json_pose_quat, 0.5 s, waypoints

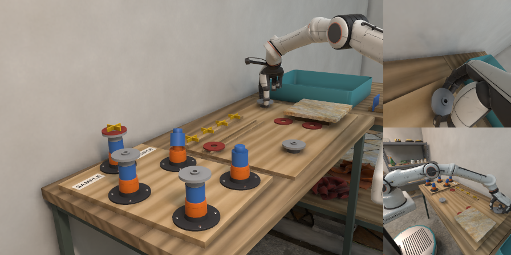R 705 -598 863, 1 0 -100, 41 -91 0, 67, tips 22 19 176, 34 107 178, 9 107 178, -14 57 93, -30 56 83. Base. Camera 151 1050 1355, 47 -81 -34, -87 -49 -4
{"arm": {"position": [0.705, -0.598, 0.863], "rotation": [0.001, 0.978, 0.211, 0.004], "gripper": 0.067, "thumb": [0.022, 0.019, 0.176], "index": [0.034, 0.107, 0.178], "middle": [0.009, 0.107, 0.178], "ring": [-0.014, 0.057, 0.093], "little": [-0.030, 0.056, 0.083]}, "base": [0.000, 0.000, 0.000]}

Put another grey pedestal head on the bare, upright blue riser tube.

{"arm": {"position": [0.705, -0.595, 0.897], "rotation": [0.001, 0.977, 0.212, 0.004], "gripper": 0.051, "thumb": [0.022, 0.028, 0.176], "index": [0.033, 0.105, 0.177], "middle": [0.009, 0.102, 0.177], "ring": [-0.014, 0.058, 0.085], "little": [-0.029, 0.058, 0.077]}}
